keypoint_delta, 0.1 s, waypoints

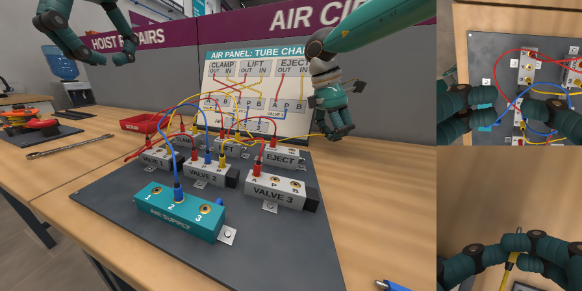R 322 159 381, 34 93 -10, -4 -9 -100, 0, tips 0 -9 129, 12 1 127, -12 13 131. L -183 -14 278, 3 100 -1, 39 -1 92, 20, tips 0 19 129, 12 -18 130, -12 -18 131. Base. Head 0 26. Camera 1058, 0 43 90, 100 0 0

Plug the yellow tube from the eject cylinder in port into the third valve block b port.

R527475492461510508462511508t500509494i500497498m500487493 L544501572486501498489500507t500500500i500501500m500500500 B500500500 E497500
